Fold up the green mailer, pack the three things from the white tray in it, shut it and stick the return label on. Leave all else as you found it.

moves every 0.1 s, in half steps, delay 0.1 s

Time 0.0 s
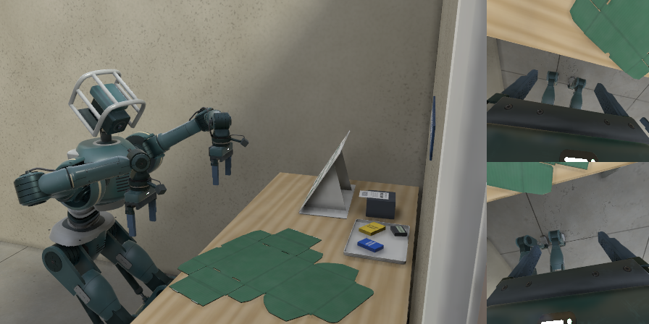C517 R422659603500600500467500406110e354615573 L480646677499600501466500406110e463603749

hold
B504500496
B514499485
B527497471
B541496457
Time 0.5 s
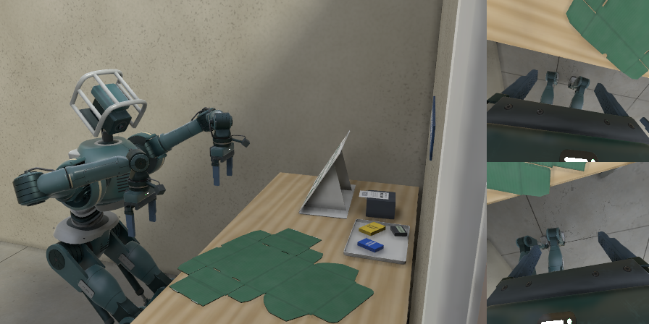C517 R422659600501600500464500407110e354615572 L483646673500600500463500407110e466603747

B551494445
B559493437
B563492433
B564492432
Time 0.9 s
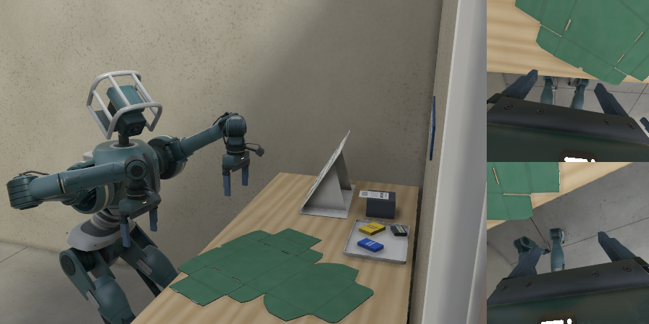C517 R424659581501600500449500414110e352615566 L496646644500600501449500414110e489603722

B561493435
B554494441
B545495451
B534496463
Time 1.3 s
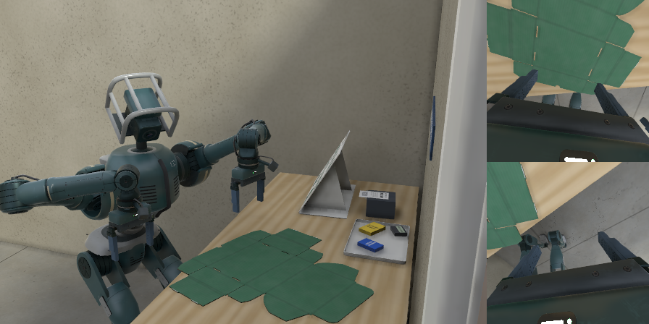C517 R423659560500600500434501424110e348616558 L504646609500600501434501425110e513603686

B521498477
hold
hold
hold
